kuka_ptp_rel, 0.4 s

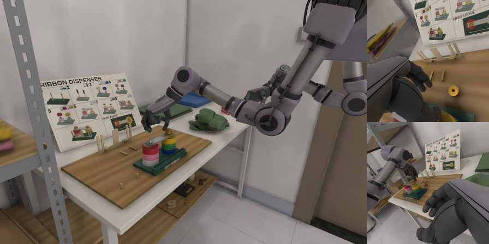R joints -26 -4 138 57 -84 8, 270 -42 174, -30 81 -50, 94 34 0, 29, tips 15 25 125, 22 69 126, 5 69 125, -13 70 122, -33 70 109. L joints 13 -4 97 -27 -80 37, 526 312 119, 0 0 -100, -77 -64 0, 40, tips 18 -22 124, 23 -77 126, 5 -77 125, -11 -40 66, -27 -37 60. Torso joints 522. Base. Camera 16 891 437, 52 -78 -35, -82 -57 3

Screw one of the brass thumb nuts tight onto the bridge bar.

R: PTP_REL {A1 -0.06, A2 -0.17, A3 0.01, A4 -0.08, A5 -0.09, A6 -0.09}
L: PTP_REL {A1 -2.36, A2 -4.35, A3 2.67, A4 -4.13, A5 0.15, A6 -0.95}
L: GRIP(46.0)
L: SET_thumb({thumb_x -2.0, thumb_y 2.7, thumb_z 0.3})
